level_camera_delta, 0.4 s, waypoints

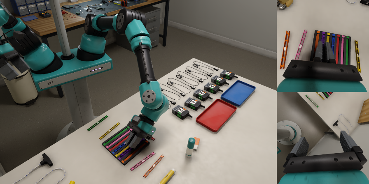R -446 407 648, 53 83 -20, 13 -31 -94, 94. L -31 657 514, -54 64 -55, -71 0 71, 8. Camera 698, 0 61 79, 100 1 0

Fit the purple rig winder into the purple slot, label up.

R500500500 L500504500500500500492
